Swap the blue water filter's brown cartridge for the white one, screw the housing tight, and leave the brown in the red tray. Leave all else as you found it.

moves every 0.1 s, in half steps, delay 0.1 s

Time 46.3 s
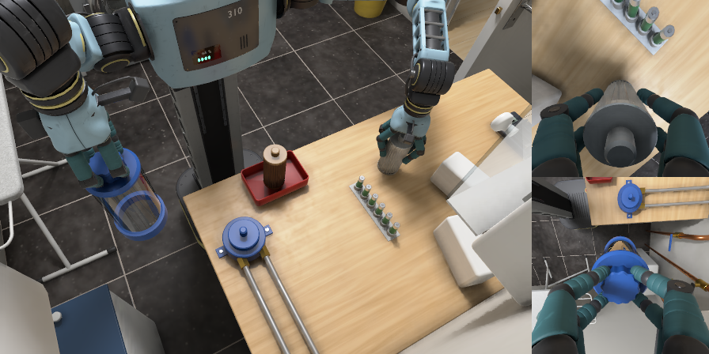C559 R446614323500600500541500409023t519481630i519520630m481522630r481480630e390594361 L583694385495599486407500536039t519527631i519472632m481472632r481529632e591634470

Ri503463478m503462479r503538476 L499470501t500493498i500512497m500512497r500486497
Ri503463478m503462479r503538476 L496440502i500511497r500487497
Ri503463478m503462479r503538476 L489410498
Ri503463478m503462479r503538476 L477396490t500493499i500511497m500512497r500488497
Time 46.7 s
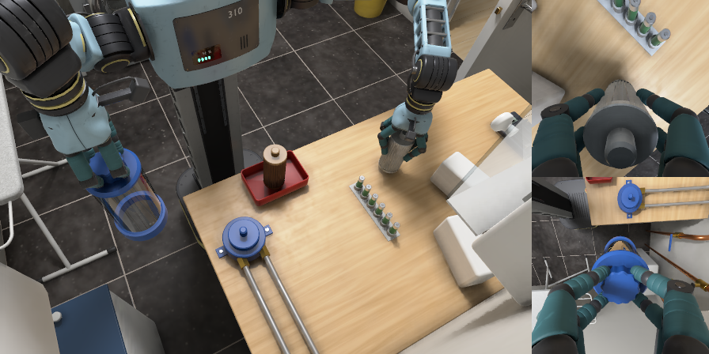C559 R446614323500600500541500409023t519481630i519520630m481522630r481480630e390594361 L583686385495599486407500536037t519526631i519473631m481473631r481527631e591632470

Ri503463478m503462479r503538476 L449406473i500513497m500514497r500486497
Ri503463478m503462479r503538476 L420430457t500491498i500514496m500515496r500484496e497472432
Ri503463478m503462479r503539476 L397458444503502500500i500515496m500516496e493474415
Ri503463478m503462479r503539476 L384478437e487476404
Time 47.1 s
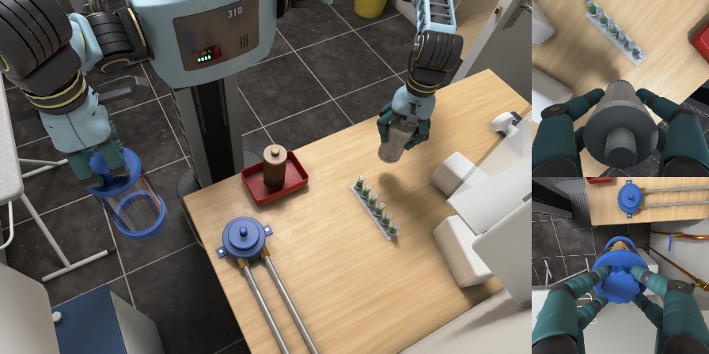C559 R446614323500600500541500409023t519481630i519520630m481522630r481480630e390594361 L574673380495599486407500536036t519526631i519474631m481473631r481527631e591628461

Rt499522491i503463478m503462479r503539476 L378488435500504500500
Ri503463478m503462479r503538476 L375492435
Ri503463478m503462479r503539476 L375492435
Ri503463478m503462479r503539476 L375492435499502501500
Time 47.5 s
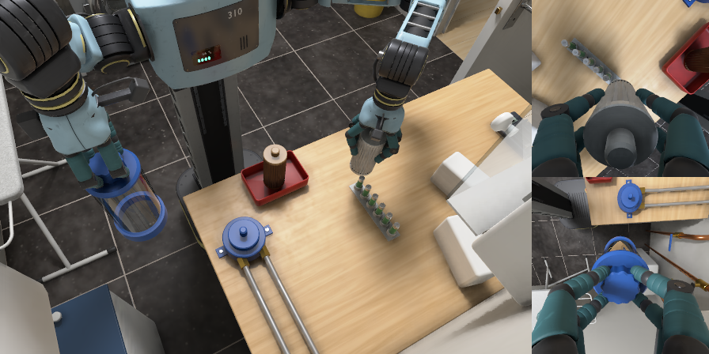C559 R445614323500600500541500409023t519480630i519520630m481522630r481480630e390594361 L553671368495599487407500538036t519526631i519474631m481473631r481527631e586625443

Ri503463478m503462479r503539476 L377492433499504501500
Ri503463478m503462479r503539476 L375494432
Ri503463478m503462479r503539476 L375494432499504501500e425484399
Ri503463478m503462479r503539476 L375494435
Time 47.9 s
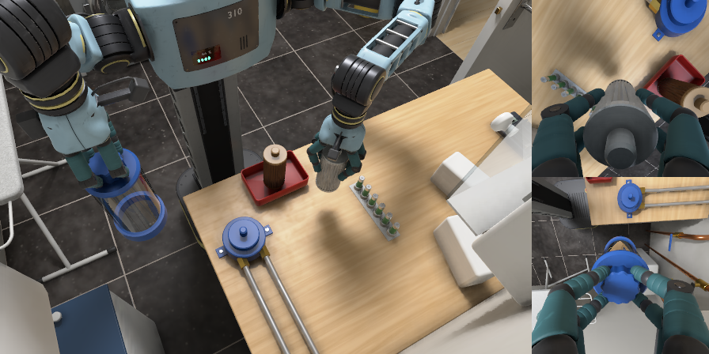C559 R445614323500600500541500409023t519480630i519520630m481522630r481480630e390594361 L532670356495599488408500539036t519526631i519474631m481473631r481527631e576623424

Ri503463478m503462479r503539476 L377492433
Ri503463478m503462479r503539476 L377492433497502500500
Ri503463478m503462479r503539476 L377492433497504500500
Ri503463478m503462479r503539476 L380492436
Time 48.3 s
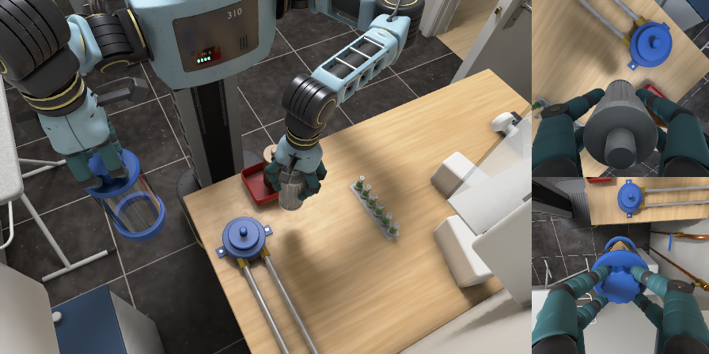C559 R445614323500600500541500409023t519480630i519520630m481522630r481480630e390594361 L511669344495599488408500540036t519526631i519474631m481473631r481527631e558621408

Ri503463478m503462479r503539476 L393492443
Ri503463478m503462479r503539476 L409496452497502500500
Ri503463478m503462479r503539476 L438508467
Ri503463478m503462479r503539476 L464518483
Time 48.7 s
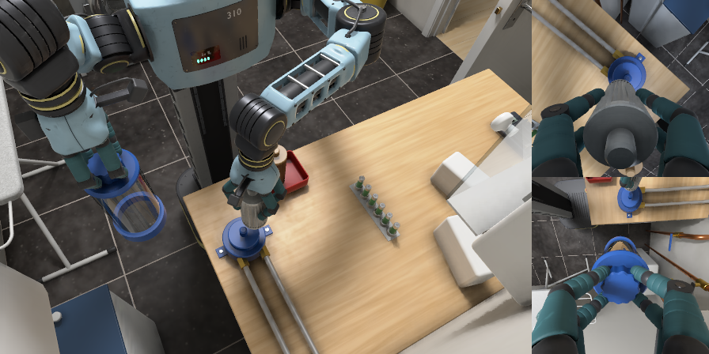C559 R445614322500600500541500409023t519480630i519520630m481522630r481480630e390594361 L492668333495599489409500542036t519526631i519474631m481473631r481527631e540621400

Ri503463478m503462479r503539476 L487516494
Ri503463478m503462479r503539476
Ri503463478m503462479r503539476 L501500501499500501500
Ri503463478m503462479r503539476
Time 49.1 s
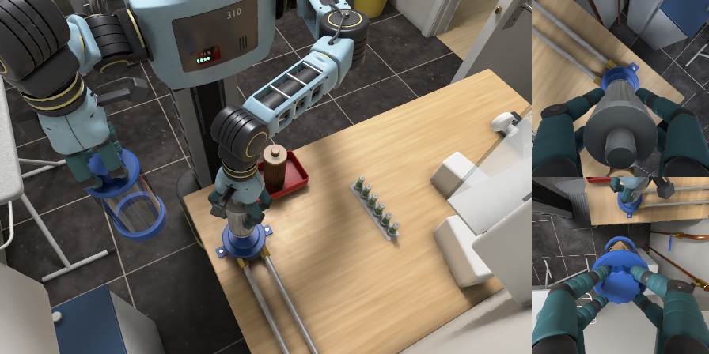C559 R445614323500600500541500409023t519480630i519520630m481522630r481480630e390594361 L489671332495599488409500542036t519526631i519474631m481473631r481527631e538622400

Ri503463478m503462479r503539476
Ri503463478m503462479r503539476
Ri503463478m503462479r503539476
Ri503463478m503462479r503539476
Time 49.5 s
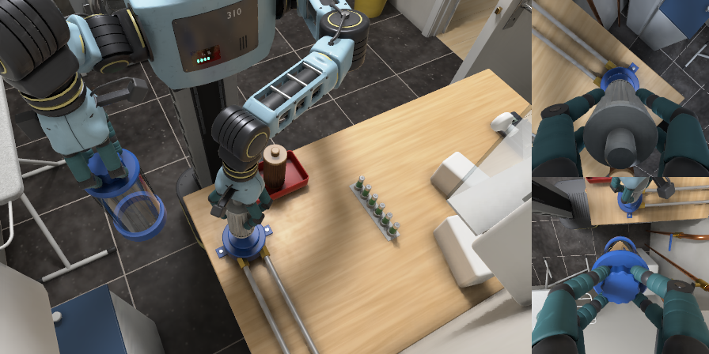C559 R445614323500600500541500409023t519480630i519520630m481522630r481480630e390594361 L489671331494599488409500542036t519526631i519474631m481473631r481527631e538622400

Ri503463478m503462479r503539476 L504498504
Ri503463478m503462479r503539476 L505498507
Ri503463478m503462479r503539476 L503498506
Ri503463478m503462479r503539476
Ri503463478m503462479r503539476
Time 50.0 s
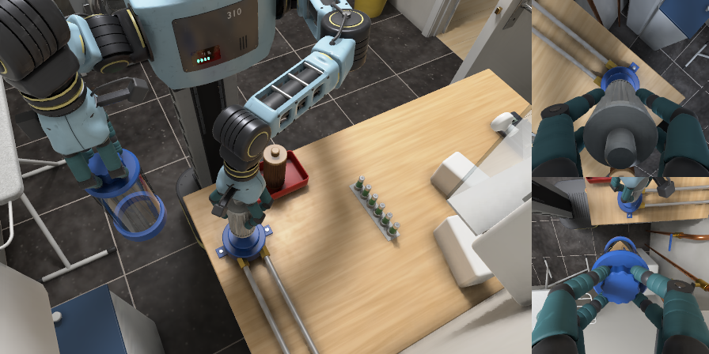C559 R445614323500600500541500409023t519480630i519520630m481522630r481480630e390594361 L489671332494599488409500542036t519526631i519474631m481473631r481527631e539622400

Ri503463478m503462479r503539476
Ri503463478m503462479r503539476
Ri503463478m503462479r503539476 L502504504
Ri503463478m503462479r503539476 L502516504
Rt498522491i503463478m503462479r503539476 L502526504
Ri503463478m503462479r503539476 L502532504
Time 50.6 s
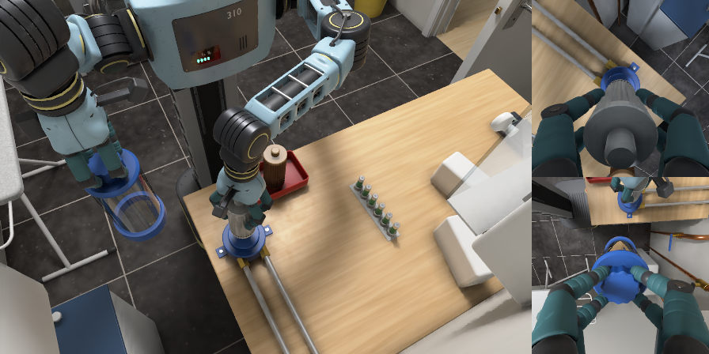C559 R445614323500600500541500409023t519480630i519520630m481522630r481480630e390594361 L490674332494599488409500542036t519526631i519474631m481473631r481527631e539623400

Ri503463478m503462479r503539476 L500532506
Ri503463478m503462479r503539476 L500532506499500501500
Ri503463478m503462479r503539476 L500530506
Ri503463478m503462479r503539476 L502528504
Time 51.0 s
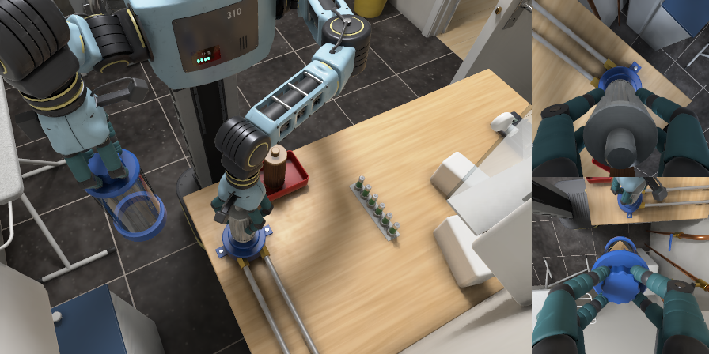C559 R445614323500600500541500409023t519480630i519520630m481522630r481480630e390594361 L489679332494599488409500542036t519526631i519474631m481473631r481527631e540626400

Ri503463478m503462479r503539476 L502520504
Ri503463478m503462479r503539476
Ri503463478m503462479r503539476
Ri503463478m503462479r503539476
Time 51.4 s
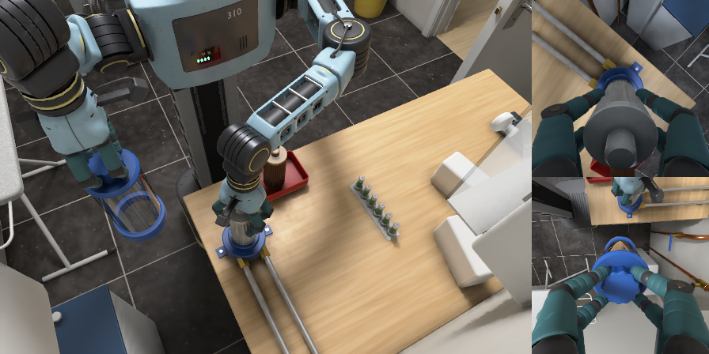C559 R445614323500600500541500409023t519480630i519520630m481522630r481480630e390594361 L490682332494599487409500542038t519527630i519473631m481472631r481528631e540627400

Ri503463478m503462479r503539476
Ri503463478m503462479r503539476
Ri503463478m503462479r503539476 Lt500493498i500511497m500512497r500488497
Ri503463478m503462479r503539476 L500498503t500498499i500504499m500504499r500496499
Ri503463478m503462479r503539476 L502496504t500501500i500499500m500499500r500501500
Ri503463478m503462479r503539476 Lt500503500i500497500m500497500r500503500
Ri503463478m503462479r503539476 L502492504t500505500i500495500m500495500r500505500
Ri503463478m503462479r503539476 L502474507t500518500i500483500m500483500r500517500
Ri503463478m503462479r503539476 L503452511i500484500m500484500
Ri503463478m503462479r503539476 L506424514
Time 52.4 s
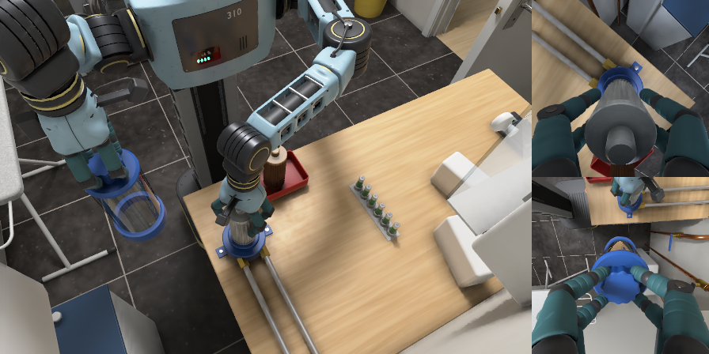C559 R445614323500600500541500409023t519480630i519520630m481522630r481480630e390594361 L490679332494599487409500542059t519538631i519463631m481463631r481538631e541625400

Ri503463478m503462479r503539476 L511404518m500495500r500505500
Ri503463478m503462479r503539476 L527396527i500498500r500501500
R506496505i503463478m503462479r503539476 L546402539
R529496510499496499500i503463478m503462479r503539476 L576424553500500500500
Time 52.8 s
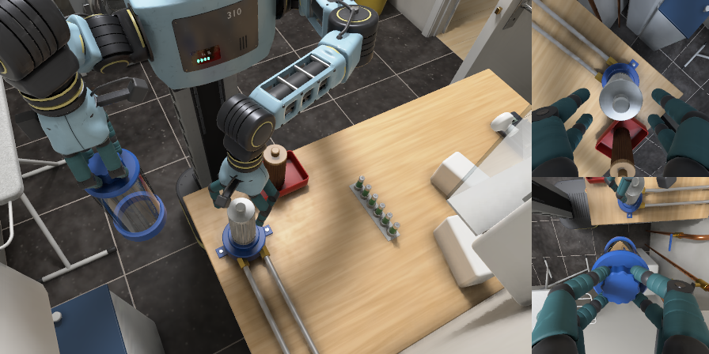C559 R445614323500600500541500409023t519480630i519520630m481522630r481480630e390594361 L492663335494599487409500542074t519545631i519455631m481455631r481545631e545617403

R562496516499490499500i503463478m503462479r503539476 L599448563
R596498523500486500500i503463478m503462479r503539476 L615466573
R622498527500482500500i503463478m503462479r503539476e583472489 L622474574
R634498531500480500500i503463478m503462479r503539476e597472491 L624476575
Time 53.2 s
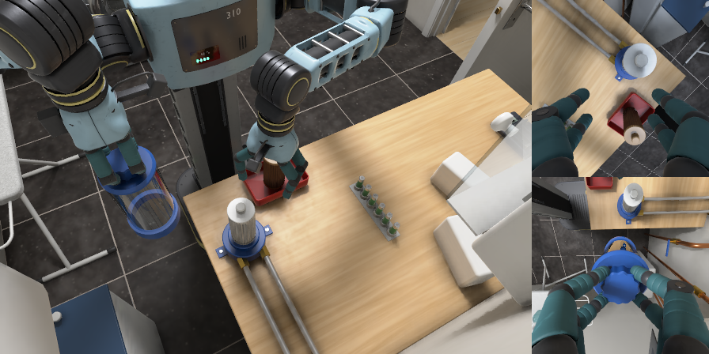C559 R456614325500600500546500411023t519480630i519520630m481522630r481480630e399591360 L509654346494599486409500542074t519545631i519455631m481455631r481545631e563615413

R634498531499480499500i503463478m503462479r503539476e606476494 L621478575
R629498531499480499500i503463478m503462479r503539476e606482497 L612480573501500499500
R617504529499482499500i503463478m503462479r503539476e600490500 L601482565
R590524523499486499500i503463478m503462479r503539476e573500497 L580484552
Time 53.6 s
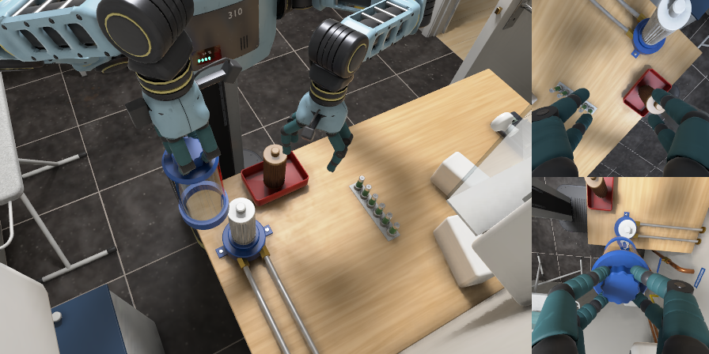C559 R482614330499600500558500418023t519480630i519520630m481522630r481480630e417587359 L531650359494599485409500542074t519545631i519455631m481455631r481545631e577616428

R562548516499490499500i503463478m503462479r503539476e539512490 L557488538
R530576506i503463478m503462479r503539476e505522483 L529494521
R509594502i503463478m503462479r503539476e483528477
R497608500i503463478m503462479r503539476e475532474
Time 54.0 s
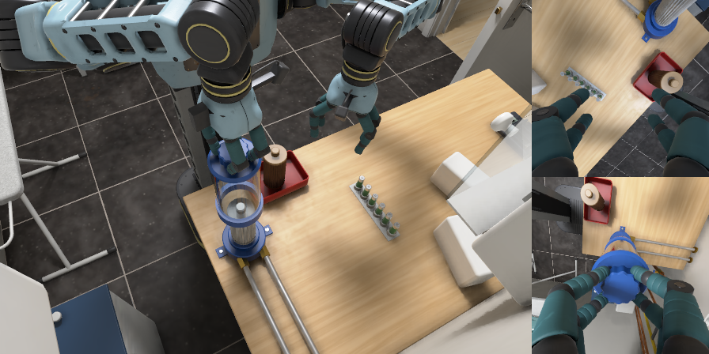C559 R490623332499600499561500421023t518480630i519520630m481522630r481480630e420590357 L539649364494599486409500542074t519545631i519455631m481455631r481545631e581617434

R496610502i503463478m503462479r503539476e475534474
R497608503501500499500i503463478m503462479r503539476e481534477
R497602503i503463478m503462479r503539476e486532479
R499582504i503463478m503462479r503539476 L500498503
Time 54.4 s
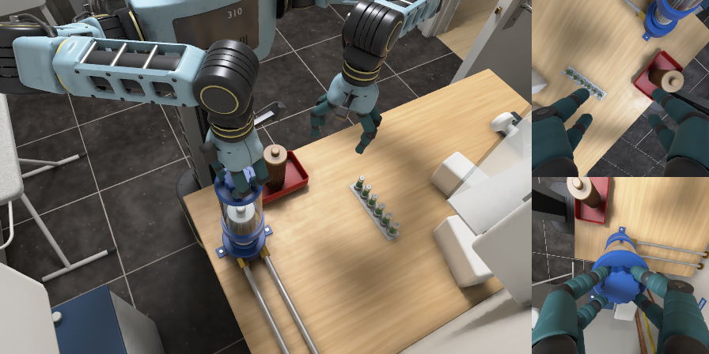C559 R490645332500600500561500421023t518480630i519520630m481522630r481480630e416596353 L539649364494599486409500542074t519545631i519455631m481455631r481545631e581617433

R497562503i503463478m503462479r503539476 L500498503
R497542503i503463478m503462479r503539476
R497530503i503463478m503462479r503539476
R499516501i503463478m503462479r503539476
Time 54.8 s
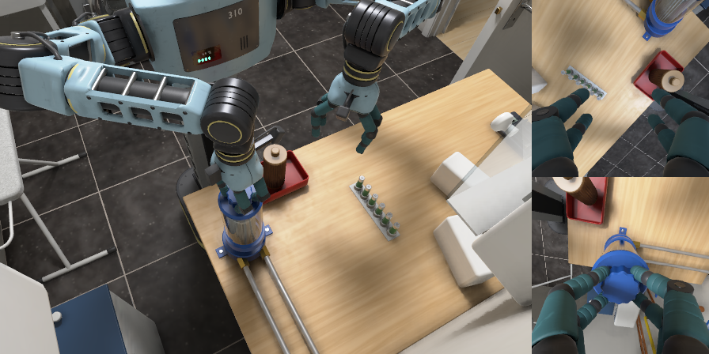C559 R490654332500600500561500421023t518480630i519520630m481522630r481480630e415599351 L539649364494599486409500542074t519545631i519455631m481455631r481545631e581617433

Ri503463478m503462479r503539476
Ri503463478m503462479r503539475
Ri503463478m503462479r503539475
Ri503463478m503462479r503539475
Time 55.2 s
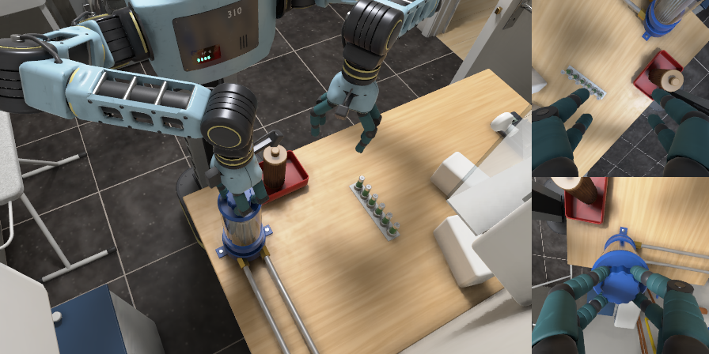C559 R490655332500600500561500421023t518480630i519519630m481522630r481479630e415599351 L539649364494599486409500542074t519545631i519455631m481455631r481545631e581617433

Ri503463478m503463479r503539475
Ri503463478m503463479r503539475
Ri503463478m503463479r503539475 L500500500
Ri503463478m503462479r503539475 L499500499
Ri503463478m503462479r503539475
Ri503463478m503463479r503539475
Ri503463478m503463479r503539475 L500500500
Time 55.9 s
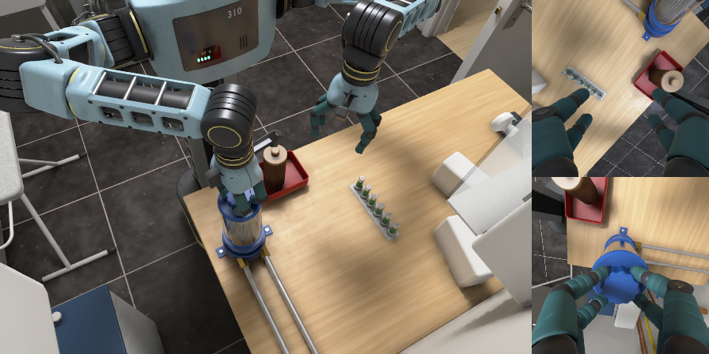C559 R490655332500600500561500421023t518480630i519519630m481522630r481479630e415599351 L538649363494599486409500542074t519545631i519455631m481455631r481545631e580617433

Ri503463478m503463479r503539475
Ri503463478m503463479r503539475
Ri503463478m503463479r503539475
R501502501500526500500i503463478m503463479r503539475
R501502501500574500500i503463478m503463479r503539475
R501502501500616500500i503463478m503462479r503539475e505480513
R501502501500640500500i503463478m503462479r503539475
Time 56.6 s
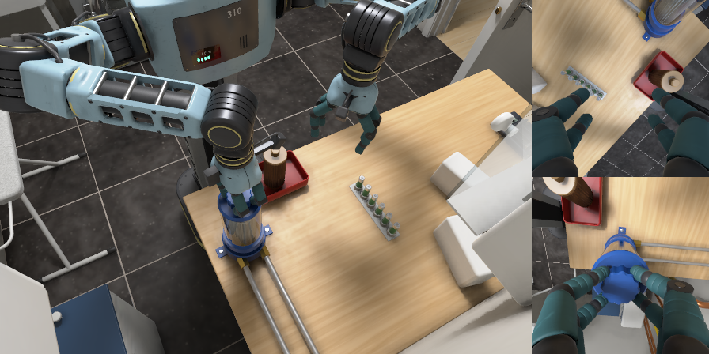C559 R490655332500600500540500409023t518480630i519519630m481522630r481479630e416598352 L538649363494599486409500542074t519545631i519455631m481455631r481545631e580617433

R501502501500648500500i503463478m503462479r503539475e508472518
R501502501499650499500i503463478m503462479r503539475
R501502501499650499500i503463478m503462479r503539476e511470521
R500500503500650500500i503463478m503462479r503539476e509480514
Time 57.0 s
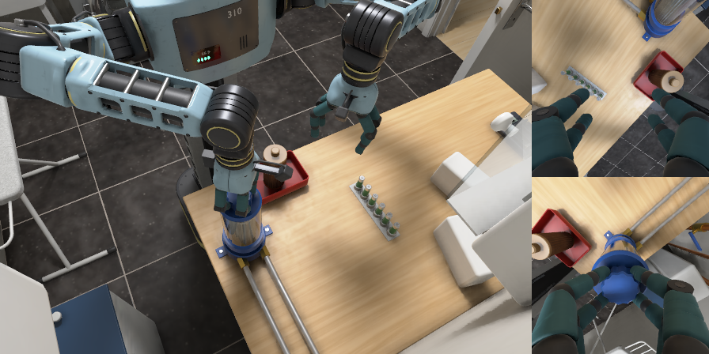C559 R490655332500600500456500410023t518480630i519520630m481522630r481480630e417593355 L538649363494599486409500542074t519545631i519455631m481455631r481545631e580617433

R500500503500650500500i503463478m503462479r503539476
R500500503500650500500i503463478m503462479r503539476e503498500
R500500503500648500500i503463478m503462479r503539476
R500500503500648500500i503463478m503462479r503539476e503504497
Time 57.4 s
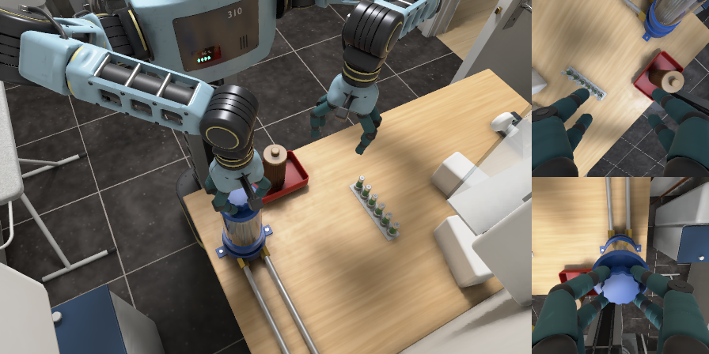C559 R490655332500600500402500478023t518480630i519520630m481522630r481480630e417591356 L538649363494599486409500542074t519545631i519455631m481455631r481545631e581616433

R502500504500648500500i503463478m503462479r503539476e503504497
R502500504500650500500i503463478m503462479r503539475
R502500504500650500500i503463478m503462479r503539476e503504497
R502498504500650500500i503463478m503462479r503539476
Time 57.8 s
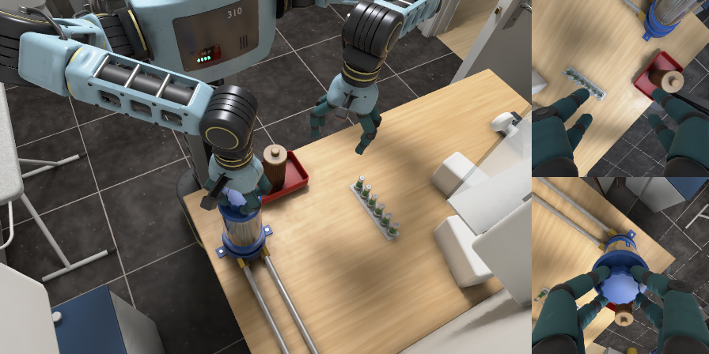C559 R489655332500600500422500562023t518480630i519520630m481522630r481480630e417591356 L538649363494599486409500542074t519545631i519455631m481455631r481545631e581616433

R503498503500648500500i503463478m503462479r503539475e501506496
R503498503500648500500i503463478m503462479r503539475e503504497
R503498503500648500500i503463478m503462479r503539476e503504497
R503498503500648500500i503463478m503462479r503539476e501502499
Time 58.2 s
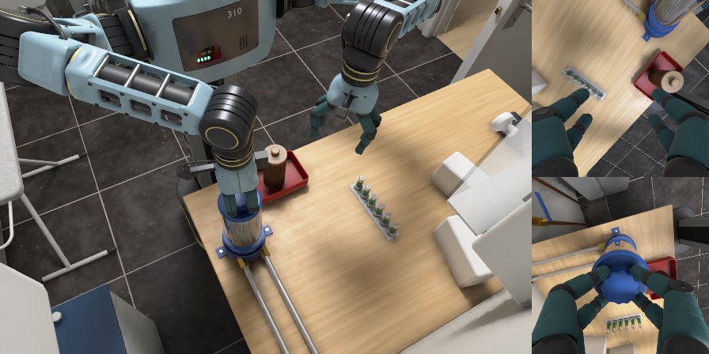C559 R489655332500600500499500600023t518480630i519520630m481522630r481480630e417591356 L538649363494599486409500542074t519545631i519455631m481455631r481545631e581616433

R501498501500648500500i503463478m503462479r502539475
R501498501500648500500t499523491i503463478m503462479r502539475e501502499
R501496501500640500500i503463478m503462479r502539475
R501496501499624499500i503463478m503462479r502539476
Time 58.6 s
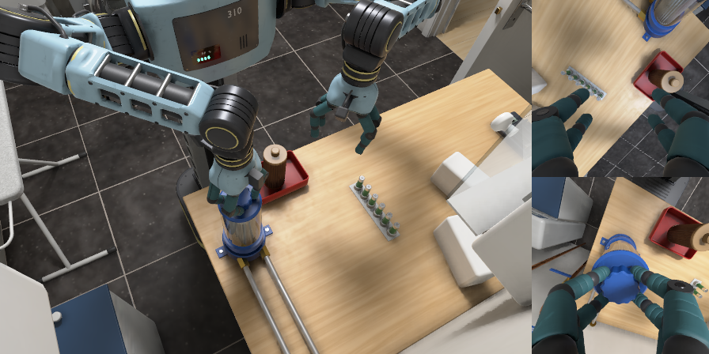C559 R489655332500600500583500556023t519480630i519519630m481521630r481480630e417591356 L538649363494599486409500542074t519545631i519455631m481455631r481545631e581616433

R501498501499596499500t499512496i502480491m502479492r502522490
R501498501499560499500t499500500i500501500m500501500r500501500
R501498501501530499500t500498500i500502500m500502500r500498500
Rt500496500i500504500m500504500r500497500
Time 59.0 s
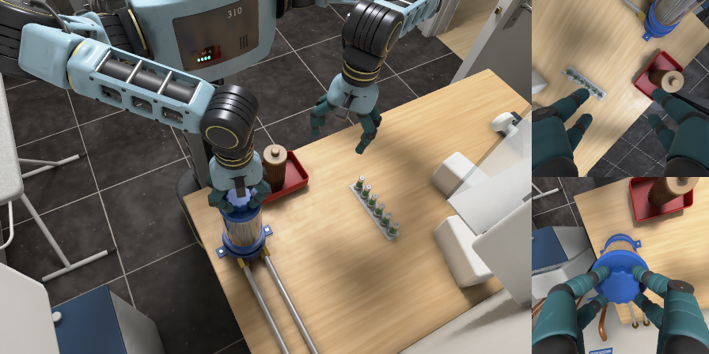C559 R490655332500600500599500515027t519478631i519521631m481524631r481477631e418589358 L538649363494599486409500542074t519545631i519455631m481455631r481545631e581616433

R500498500500478500500t500493500i500508500m500507500r500493500
R499498501500428500500t500492500i500509500m500507500r500492500
R499498501499384499500t500493500i500506500m500504500r500493500
R497500503500360500500t500497500r500498500
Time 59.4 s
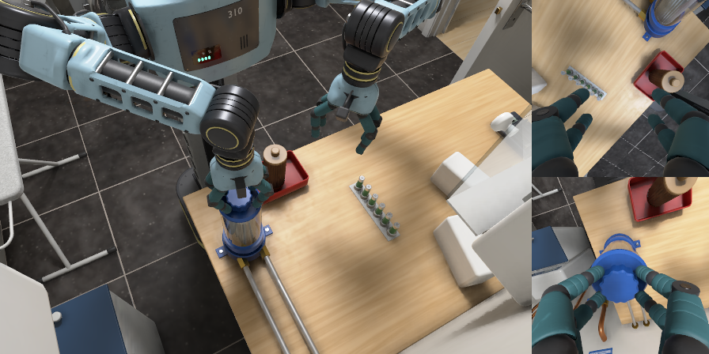C559 R490655332500600500593500537042t519471631i519529631m481530631r481471631e417591356 L539649363494599486409500542074t519545631i519455631m481455631r481545631e581616433

R497500503499354501500t500500501
R497500503499352501500t500501500
R499498501500352500500
R499498501500352500500e497526486
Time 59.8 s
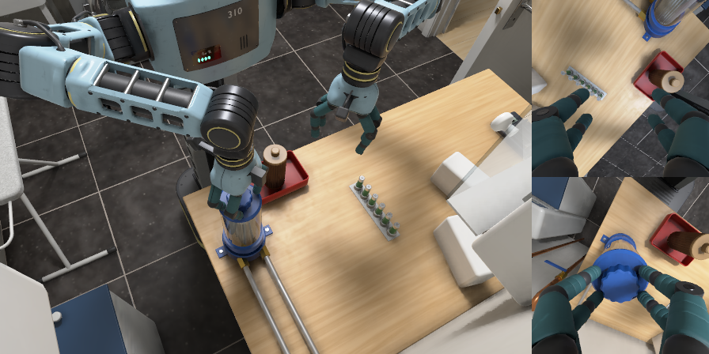C559 R490655332500600500520500598044t519470631i519530631m481530631r481470631e416596352 L539649363494599486409500542074t519545631i519455631m481455631r481545631e581616433

R499500501500352500500
R499500501499352499500
R497500503499352499500
R497500503499352499500e499520489
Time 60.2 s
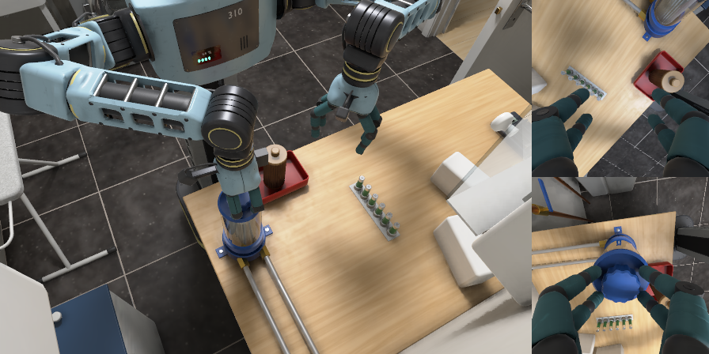C559 R490655332500600500446500584044t519470631i519530631m481530631r481470631e415601350 L539649363494599486409500542074t519545631i519455631m481455631r481545631e580617433

R497498503500352500500
R499498501500352500500
R500498503500352500500
R500500503499352499500
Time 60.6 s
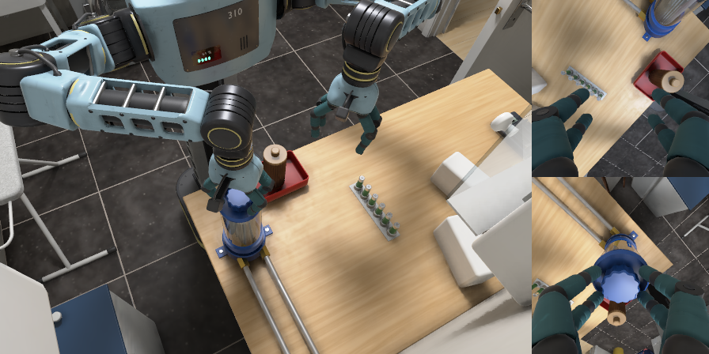C559 R490655332500600500401500510044t519470631i519530631m481530631r481470631e415605348 L538649363494599486409500542074t519545631i519455631m481455631r481545631e580617433

R499500501499352499500e502518491
R499500501499352499500
R499500501499352501500
R497500503499352501500
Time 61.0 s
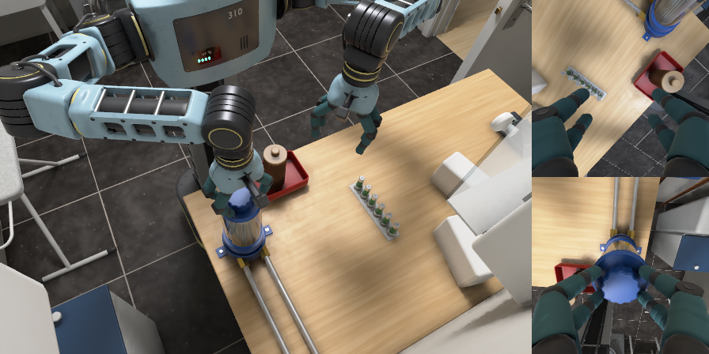C559 R490655332500600500430500429044t519470631i519530631m481530631r481470631e414608347 L538649363494599486409500542074t519545631i519455631m481455631r481545631e580617433

R499500501500366500500e503514494
R499500501500392500500
R499498501500424500500t500504500i500496500m500496500r500504500
R497498503500454500500
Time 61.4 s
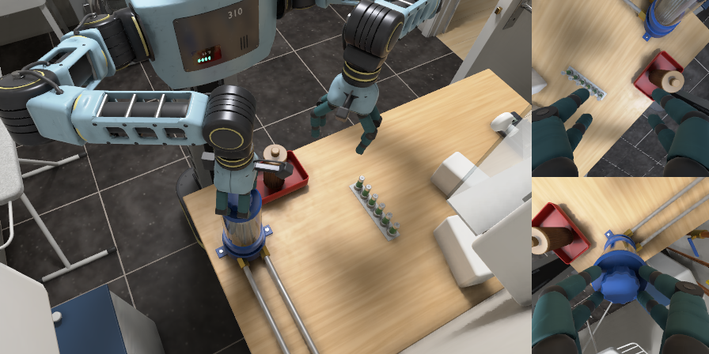C559 R490655332500600500498500400044t519470631i519530631m481530631r481470631e415610346 L539649363494599486409500542074t519545631i519455631m481455631r481545631e581617433

R499498504500476500500t500504500i500496500m500496500r500504500
Rt500504500i500496500m500496500r500504500
Rt500504500i500496500m500496500r500504500
R499500501t500504500i500496500m500496500r500504500
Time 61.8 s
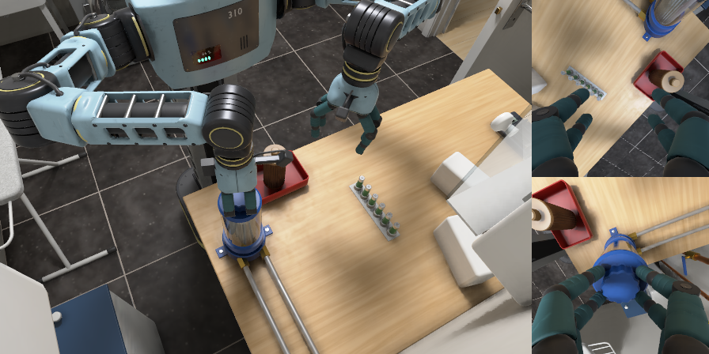C559 R490655332500600500513500401032t519476631i519525631m481525631r481475631e415610346 L539649363494599486409500542074t519545631i519455631m481455631r481545631e581617433

Rt500504500i500496500m500501500r500504500
Rt500499500i500496500r500499500
Rt500505498i500493498m500492498r500507498
Rt500515495i500478492m500476492r500522492
R497500500t500520492i500472487m500470488r500529487
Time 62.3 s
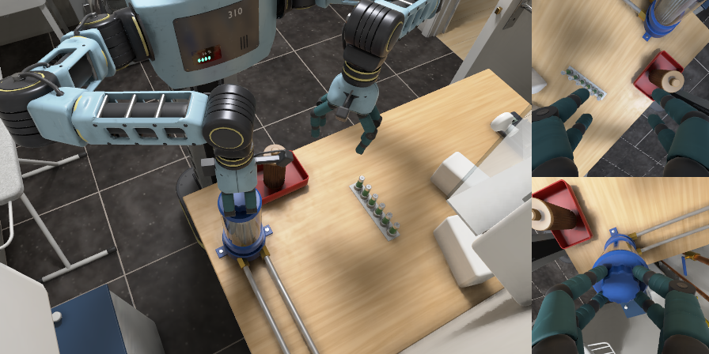C559 R490655332500600500513500401026t519479630i519521630m481523630r481478630e415610346 L539649363494599486409500542074t519545631i519455631m481455631r481545631e581617433

R497500500t500518493i500473488m500473489r500528488
hold
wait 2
R497500500500550500500t499518493i500472487m500472488r500529487
R497500500501598499500t499520492i500469484m500469485r500532484
